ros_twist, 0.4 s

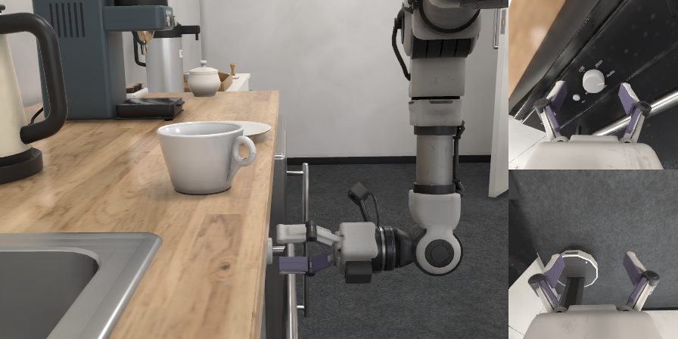R 680 -248 865, 0 0 -100, 0 -100 0, 96. L 430 418 778, 0 100 -1, 67 -1 -74, 86. Camera -404 406 1097, 97 5 -23, 5 -100 -3

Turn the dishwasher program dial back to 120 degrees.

right_twist: {linear: {x: 0.000, y: 0.000, z: 0.000}, angular: {x: 0.00, y: 0.00, z: 0.00}}
right_gripper: {position: 0.096}
left_twist: {linear: {x: 0.000, y: -0.136, z: 0.002}, angular: {x: -0.01, y: -0.01, z: 0.00}}
left_gripper: {position: 0.096}
